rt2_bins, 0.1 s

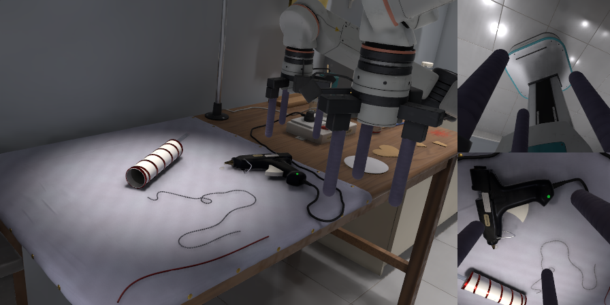R 403 -561 139, 0 1 -100, -94 35 0, 112. L 360 -110 218, 0 2 -100, -17 -99 -2, 80. Camera 545 445 475, -1 -93 -38, -100 -3 8

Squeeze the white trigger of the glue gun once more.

1 128 128 128 128 128 128 8 128 128 128 128 128 128 78
